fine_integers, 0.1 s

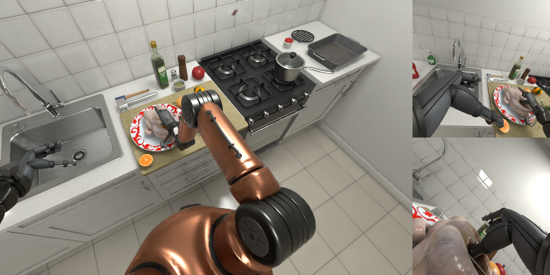R 662 -114 120, 77 11 -63, 63 7 77, 58, tips 12 -9 104, 13 88 104, 5 36 62, -8 34 55. L 454 200 360, 25 -81 -54, -94 -33 7, 81, tips 13 10 103, 18 -89 104, 3 -89 105, -11 -90 102. Camera 40 -33 827, 48 -26 -84, -48 -88 0
66224,-11355,12000,16058,18155,8744,5844,1235,-910,10368,1273,8750,10434,544,3637,6246,-838,3399,5520,45359,19960,35974,19237,-13111,9923,8060,1260,1026,10333,1776,-8897,10428,332,-8946,10526,-1057,-9014,10208

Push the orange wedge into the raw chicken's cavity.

66415,-11531,11887,16004,18151,8690,5765,835,-862,10367,1232,8881,10406,546,3634,6206,-842,3395,5480,45455,19935,35937,19245,-13106,9916,8060,1260,1026,10333,1776,-8897,10428,332,-8946,10527,-1058,-9014,10208
